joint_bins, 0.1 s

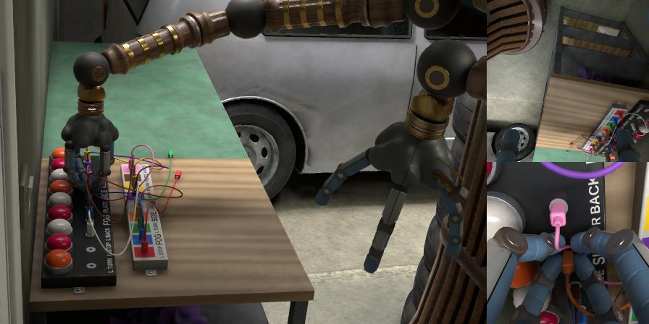R joints 35 77 -99 57 87 -74 -102, 845 -312 52, 1 6 -100, -57 82 4, 16, tips 0 -18 179, 18 0 179, 1 18 179, -18 -1 179. L joints 98 97 -84 143 -75 78 102, 394 368 322, 5 -20 -98, 53 83 -15, 195, tips 0 110 179, 110 0 179, 0 -110 179, -110 0 179. Torso joints 452. Base. Camera 892 1336 885, -23 -88 -42, -97 21 10

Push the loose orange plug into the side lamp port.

129 128 128 129 128 128 128 8 128 124 128 132 128 128 128 132 128 124 128 128 128 128 128 128 128 128 128 255 128 128 128 128 128 128 128 128 128 128 128 128 128 128 128 128
